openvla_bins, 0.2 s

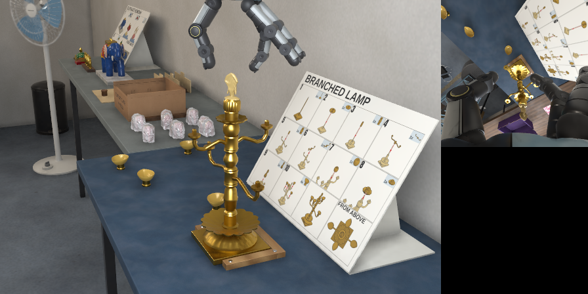R 22 -169 1017, 0 94 35, 96 10 -26, 67, tips 0 -46 176, 30 124 157, 0 44 178, -30 124 157. Base. Camera 522, 1 -94 -34

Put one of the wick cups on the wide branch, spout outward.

120 130 163 130 135 130 112 128 128 128 128 128 128 128 128 128 128 128 128 128 128 128
